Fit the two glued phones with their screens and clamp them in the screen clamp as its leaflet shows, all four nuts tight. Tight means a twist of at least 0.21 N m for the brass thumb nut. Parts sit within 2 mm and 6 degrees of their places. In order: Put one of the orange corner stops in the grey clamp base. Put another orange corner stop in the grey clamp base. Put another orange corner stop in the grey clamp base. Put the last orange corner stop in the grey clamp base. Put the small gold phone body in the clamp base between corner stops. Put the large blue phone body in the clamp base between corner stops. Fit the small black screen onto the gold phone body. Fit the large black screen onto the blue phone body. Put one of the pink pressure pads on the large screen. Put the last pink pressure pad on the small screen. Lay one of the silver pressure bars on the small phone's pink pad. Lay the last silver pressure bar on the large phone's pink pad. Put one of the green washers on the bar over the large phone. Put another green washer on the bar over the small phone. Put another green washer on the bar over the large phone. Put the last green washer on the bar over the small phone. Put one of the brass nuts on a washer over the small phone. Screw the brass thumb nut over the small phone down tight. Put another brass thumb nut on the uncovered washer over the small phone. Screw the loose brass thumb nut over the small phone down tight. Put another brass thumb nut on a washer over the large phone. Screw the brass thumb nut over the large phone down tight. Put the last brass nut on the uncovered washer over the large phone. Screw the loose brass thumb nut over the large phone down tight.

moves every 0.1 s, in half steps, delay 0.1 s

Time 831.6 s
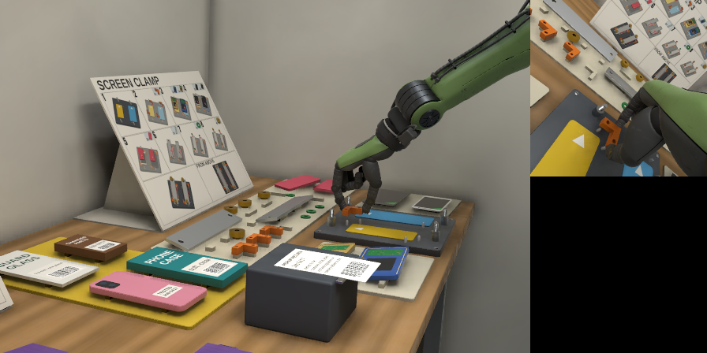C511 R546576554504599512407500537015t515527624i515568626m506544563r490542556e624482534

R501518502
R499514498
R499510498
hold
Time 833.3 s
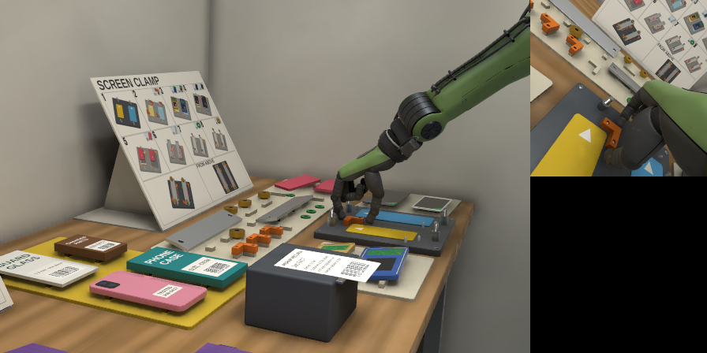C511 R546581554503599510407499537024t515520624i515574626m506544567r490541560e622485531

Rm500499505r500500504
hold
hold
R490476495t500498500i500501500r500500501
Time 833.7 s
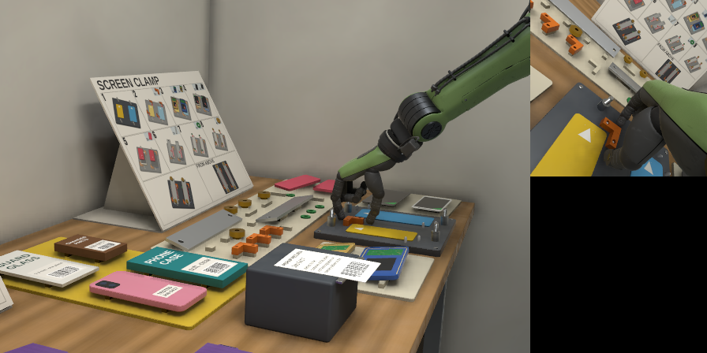C511 R546581554503599510407499537024t515520624i515575626m506543573r490540565e622485531

R474456488501500502500
R443460472504502502500
R415480459501504502500
R399490448501506502500
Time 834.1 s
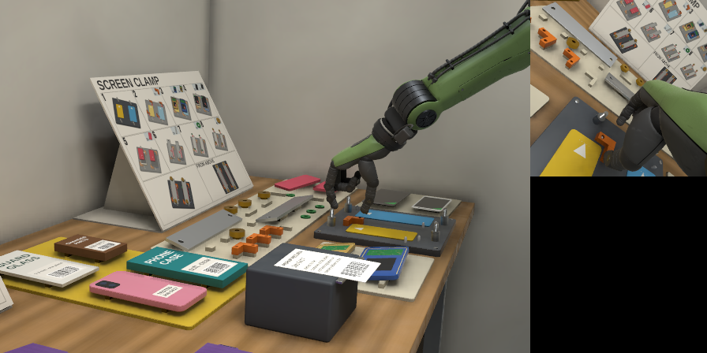C511 R541575552502599511407498537026t515518624i515575626m506543574r490540566e622484533

R399492445500506500500
R410492448497504499500
R426492457497502499500
R443494465497500499500
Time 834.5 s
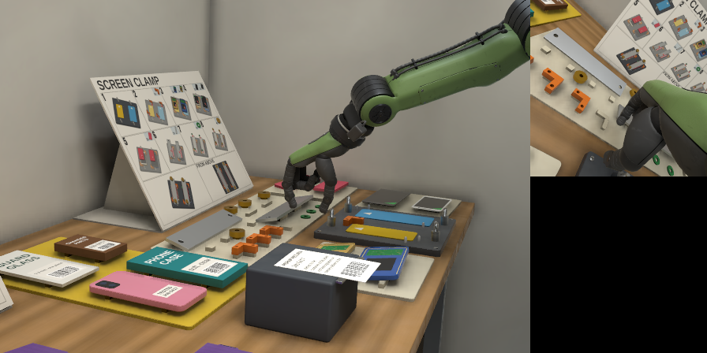C511 R521573541502599511409498541026t515518624i515576626m506543574r490540566e609493523

R457494473
R478498483
hold
hold
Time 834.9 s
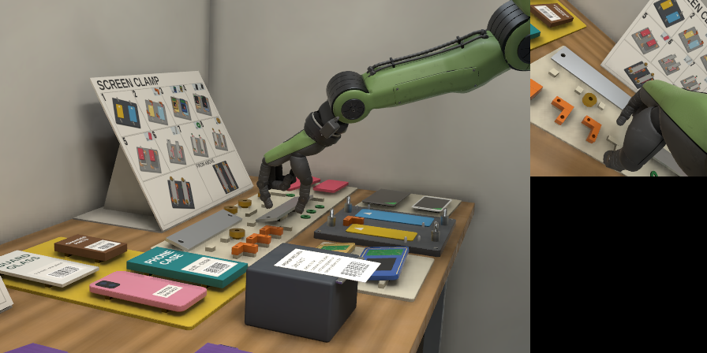C511 R512572535503600509409499541026t515518624i515576626m506543574r490540566e602496518

R500498500
R496500498500500500500
R485512488499498498500
R476524477499494498500
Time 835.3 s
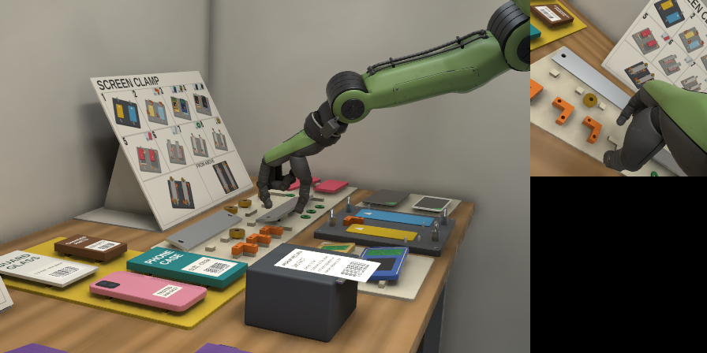C511 R512572535503600509409499541026t515518624i515576626m506543574r490540566e601496518

R480530479
R489530490498496501500
R496528498
R500522500
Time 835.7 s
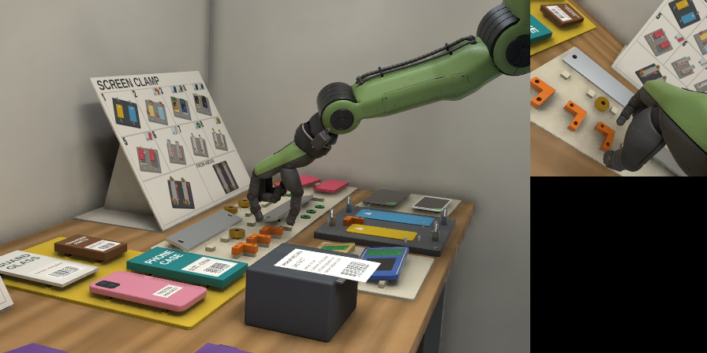C511 R508578532503600508407500538026t515518624i515576626m506543574r490540566e596498513

R501512502
hold
hold
Rt500504500i500495500
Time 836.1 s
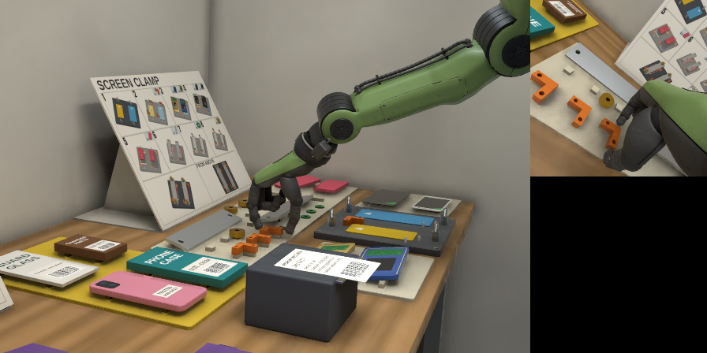C511 R508581532503600508407500537026t515518624i515576626m506543574r490540566e595498512

Rt500505500
Ri500494500
Rt500504500i500494500
Rt500504500i500494500
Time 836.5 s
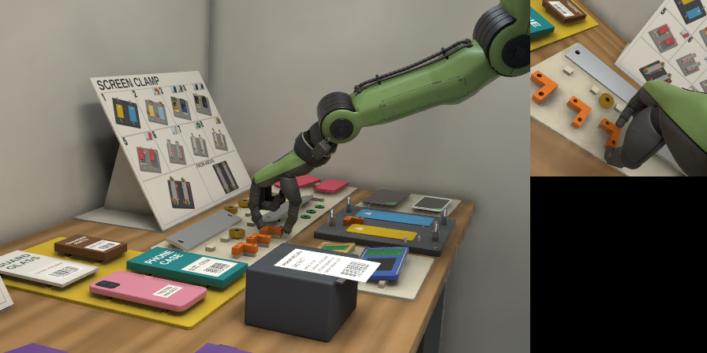C511 R508580532503600508407500537019t515522624i515570626m506543574r490540566e595498513

Ri500494500
Rt500502500i500496499
Rt501507498i501491497m500500498r500500498
Rt501513497i502487496m500500497r500500497
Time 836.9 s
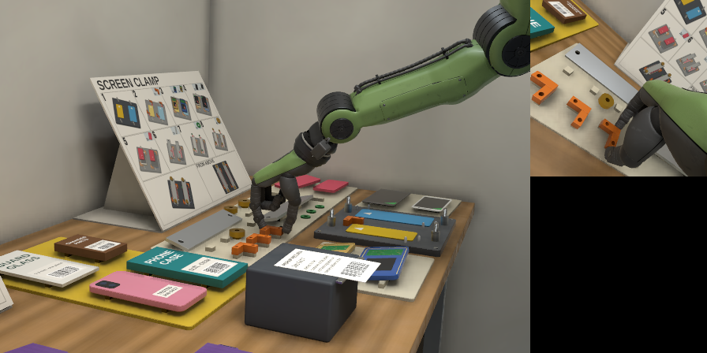C511 R508580532503600508407500537017t515523625i515567626m506543574r490540566e595498513

Rt501515496i502487496m500500497
Ri502487497m500500497r500500497
Rm500500497r500500497
Ri502486496m500500497
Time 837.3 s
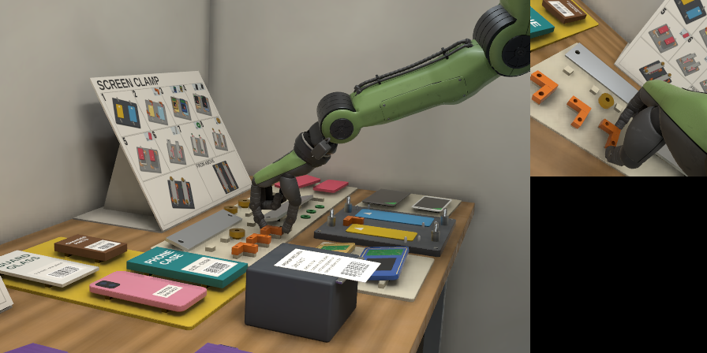C511 R508581532503600508407500537015t515525624i515566625m507543570r490541562e595498513

Rm500500497r500500497
hold
R499498498t502514497m500500497r500501497
R499488498
R501474497500502500500
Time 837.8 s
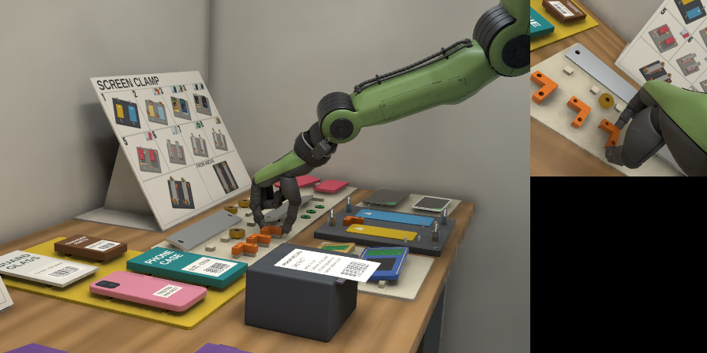C511 R508580532503600508407500537015t515525624i515566625m507543566r490541559e595498513

R500454500503502501500m500501498r500501498
R503440505504502502500
R520438521505502504500
R544450536505504504500
